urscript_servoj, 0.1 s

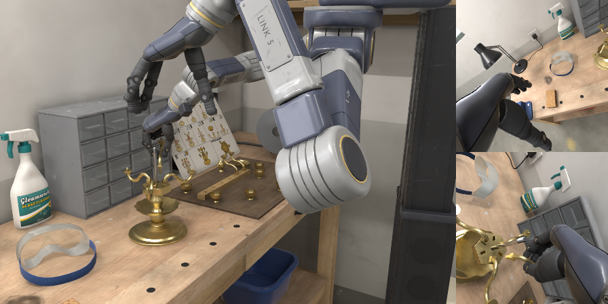R joints 15 74 -92 89 34 -81 57, 539 -20 209, 7 -26 -96, 96 26 0, 5, tips 15 36 124, 24 56 126, 6 56 126, -10 43 56, -22 42 51. L joints -92 -66 147 124 82 -115 15, 322 375 413, 0 0 -100, -100 0 0, 96, tips 15 12 123, 21 -106 124, 4 -106 125, -13 -107 122, -28 -104 102. Torso joints 761. Base. Camera 47 1016 536, 27 -92 -28, -96 -28 0
servoj([0.2694, 1.2849, -1.5975, 1.5544, 0.6008, -1.4200, 0.9997]) # right
rq_move(242) # right
set_thumb([0.015, 0.036, 0.124]) # right
set_index([0.024, 0.056, 0.126]) # right
set_middle([0.006, 0.056, 0.126]) # right
set_ring([-0.010, 0.043, 0.056]) # right
set_little([-0.022, 0.042, 0.051]) # right
servoj([-1.6062, -1.1508, 2.5676, 2.1574, 1.4236, -2.0075, 0.2645]) # left
rq_move(0) # left
set_thumb([0.015, 0.012, 0.123]) # left
set_index([0.021, -0.106, 0.124]) # left
set_middle([0.004, -0.106, 0.125]) # left
set_ring([-0.013, -0.107, 0.122]) # left
set_little([-0.028, -0.104, 0.102]) # left
set_torso([0.761])
set_base([0.000, 0.000, 0.0000])

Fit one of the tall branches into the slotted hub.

servoj([0.2339, 1.2726, -1.6080, 1.5237, 0.5776, -1.4206, 1.0395]) # right
rq_move(255) # right
set_thumb([0.016, 0.047, 0.121]) # right
set_index([0.023, 0.050, 0.124]) # right
set_middle([0.006, 0.052, 0.123]) # right
set_little([-0.021, 0.041, 0.051]) # right
servoj([-1.6094, -1.1556, 2.5698, 2.1581, 1.4274, -2.0091, 0.2715]) # left
set_base([0.000, 0.000, 0.0001])
